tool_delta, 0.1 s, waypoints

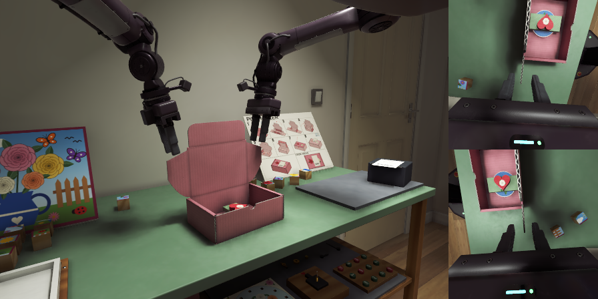R 103 110 829, -19 97 -13, -56 0 83, 32. L -138 110 667, 19 97 13, 56 0 -83, 31. Base. Camera 323, -1 17 99, 100 3 0

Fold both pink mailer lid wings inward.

R500500504500500500495 L500500503500497500496 B500500500
